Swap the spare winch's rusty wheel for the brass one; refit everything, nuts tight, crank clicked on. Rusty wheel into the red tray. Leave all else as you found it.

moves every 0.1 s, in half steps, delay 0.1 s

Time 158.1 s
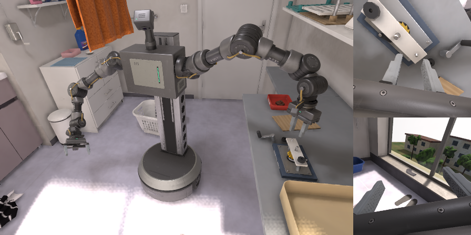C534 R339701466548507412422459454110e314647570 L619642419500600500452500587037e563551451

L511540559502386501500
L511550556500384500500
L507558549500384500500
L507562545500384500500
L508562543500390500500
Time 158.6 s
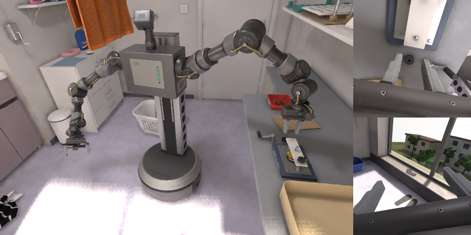C534 R339701466548507412422459454110e314647570 L621653432499600500401500513037e568548458

L508560541501396498500
L505548532501416498500
L503534524501436498500
L501518514500464500500
hold
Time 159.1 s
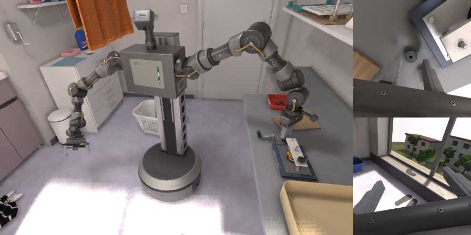C534 R339701466548507412422459454110e314647570 L622665440500600500417500445037e577551464

hold
L500500500
hold
L500508500
L500522500500502500500
L502534501
L501536498
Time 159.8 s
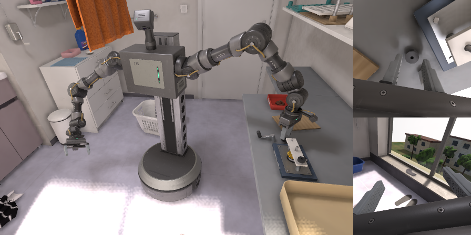C534 R339701466548507412422459454110e314647570 L622667440500600500418500442037e578553464

L500526500
L500512500
hold
hold
hold
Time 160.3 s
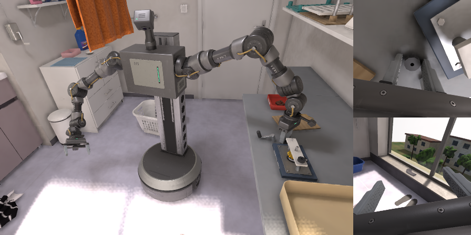C534 R339701466548507412422459454110e314647570 L623672440500600500418500443037e580556463

L500500500500500500463
hold
hold
hold
hold
L500490500
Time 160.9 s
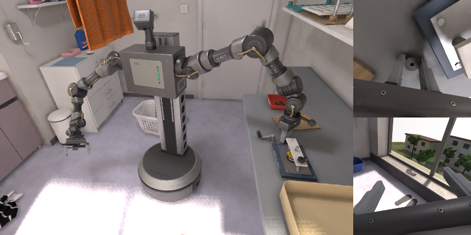C534 R339701466548507412422459454110e314647570 L623672440500600500418500443026e580556463

L500482500500496500500
L499474497500474500500
L497474494500448500500e497484510
L497472489500422500500
L499470486500404500500
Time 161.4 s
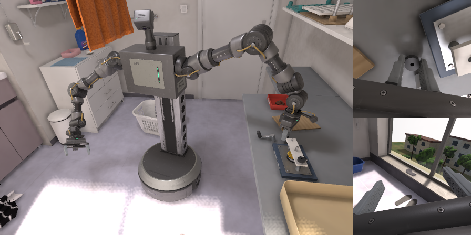C534 R339701466548507412422459454110e314647570 L622668440500600500432500427026e579554465

L497466485500394500500
L499464486500390500500
L497464485502390501500
L497466485502390501500
L497466485500388500500e506490522
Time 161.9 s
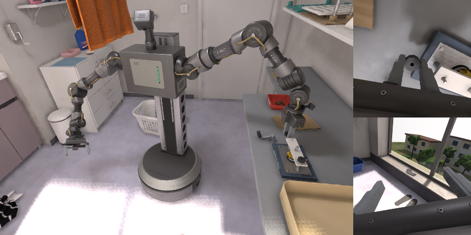C534 R339701466548507412422459454110e314647571 L622660436500600500511500401026e581549471

L497466485500388500500e506490519
L498468483500390500500
L497472480500390500500
L496480478500392500500
L495484472500390500500
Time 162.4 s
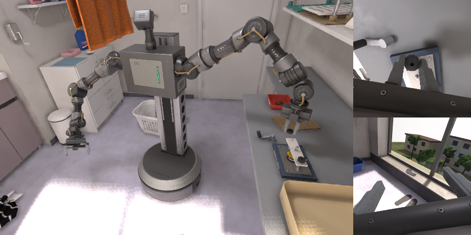C534 R339701466548507412422459454110e314647570 L621652432500600500585500447026e583548476

L494490469502390501500
L493494467500390500500
L494498465500394500500e509526487
L495500468500402500500e507526483
L495502475500418500500e504522484
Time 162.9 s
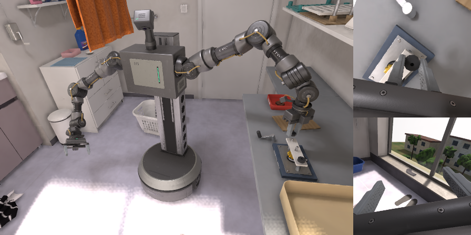C534 R340701466548507412422459454110e314647570 L620650424500600500595500532026e587553476

L496504482500440500500
L499504493500466500500
L501502498
hold
hold
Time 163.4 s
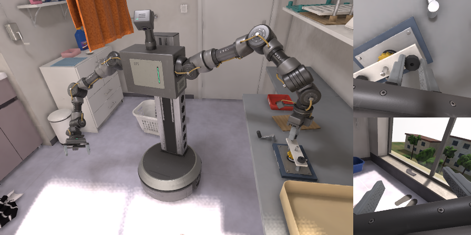C534 R339701466548507412422459454110e314647571 L619651422500600500577500563026e587557474

hold
L498506499
L498514499
L498518499
L500518500500506500500
L500512500500546500500
L500506500500590500500
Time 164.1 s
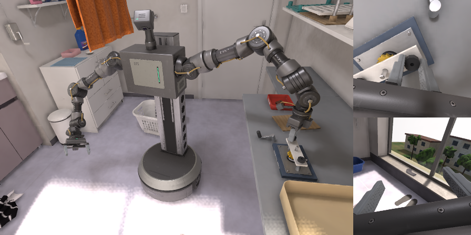C534 R339701466548507412422459454110e314647571 L619654421500600500578500562026e588558473

L500504500500620500500
L500504500500626500500
L500504500500626500500e474476481
L500504500500626500500
L500504500500628500500
